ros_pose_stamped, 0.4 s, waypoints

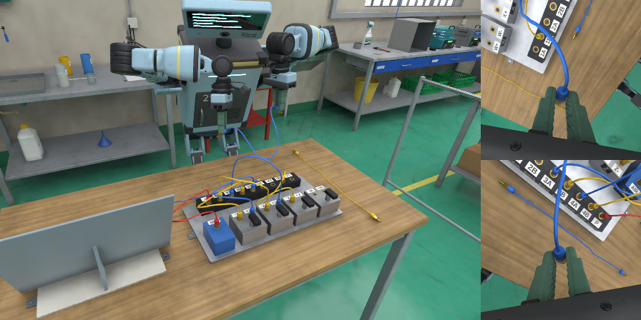R 493 -128 232, 29 -7 -95, 80 -52 28, 14. L 500 77 299, 9 5 -99, -93 -34 -10, 14. Base. Camera 1397 -419 696, -79 32 -52, 35 94 4
right_pose: {position: {x: 0.4927, y: -0.1277, z: 0.2319}, orientation: {x: 0.866, y: 0.477, z: 0.111, w: 0.102}}
right_gripper: {position: 0.0144}
left_pose: {position: {x: 0.5003, y: 0.0769, z: 0.2993}, orientation: {x: -0.819, y: 0.571, z: -0.023, w: 0.045}}
left_gripper: {position: 0.0144}
base: {forward: 0.0000, left: 0.0000, turn_left: 0.000}

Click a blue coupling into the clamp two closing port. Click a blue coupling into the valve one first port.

right_pose: {position: {x: 0.5433, y: -0.0026, z: 0.3018}, orientation: {x: 0.903, y: 0.349, z: 0.250, w: 0.028}}
right_gripper: {position: 0.0003}
left_pose: {position: {x: 0.6239, y: 0.0819, z: 0.3584}, orientation: {x: -0.837, y: 0.508, z: -0.192, w: -0.063}}
left_gripper: {position: 0.0003}
base: {forward: 0.0001, left: -0.0001, turn_left: 0.000}
